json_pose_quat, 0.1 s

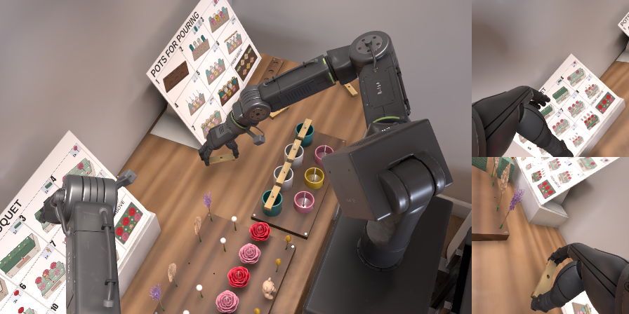R 490 -307 892, 0 -1 -100, 81 58 0, 64, tips 13 1 105, 20 78 106, 5 78 105, -9 34 48, -18 34 44. L 541 118 1212, 0 0 -100, -99 17 0, 81, tips 13 10 103, 18 -89 104, 3 -90 105, -11 -90 102, -24 -88 86. Base. Camera 85 394 1993, 27 -53 -81, -91 -41 -4
{"right": {"position": [0.490, -0.307, 0.892], "rotation": [0.002, 0.456, 0.890, -0.003], "gripper": 0.064, "thumb": [0.013, 0.001, 0.105], "index": [0.020, 0.078, 0.106], "middle": [0.005, 0.078, 0.105], "ring": [-0.009, 0.034, 0.048], "little": [-0.018, 0.034, 0.044]}, "left": {"position": [0.541, 0.118, 1.212], "rotation": [0.000, -0.644, 0.765, 0.002], "gripper": 0.081, "thumb": [0.013, 0.010, 0.103], "index": [0.018, -0.089, 0.104], "middle": [0.003, -0.090, 0.105], "ring": [-0.011, -0.090, 0.102], "little": [-0.024, -0.088, 0.086]}, "base": [0.000, 0.000, 0.000]}

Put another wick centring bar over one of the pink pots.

{"right": {"position": [0.431, -0.305, 0.908], "rotation": [-0.004, 0.356, 0.934, -0.006], "gripper": 0.049, "thumb": [0.014, 0.023, 0.104], "index": [0.020, 0.067, 0.106], "middle": [0.005, 0.066, 0.104], "ring": [-0.009, 0.035, 0.048], "little": [-0.018, 0.035, 0.043]}, "left": {"rotation": [0.001, -0.644, 0.765, 0.001]}}
